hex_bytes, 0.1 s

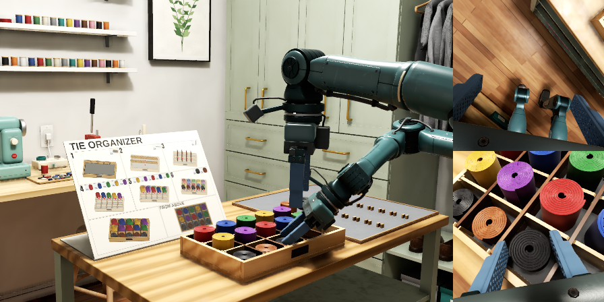R 151 389 1149, -71 70 4, 6 -1 100, 52. L 128 201 833, 0 100 0, 24 0 97, 110. Base. Camera 443, 0 16 99, 100 -2 0

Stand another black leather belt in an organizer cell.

800800800800800800681800800800800800800000800800800
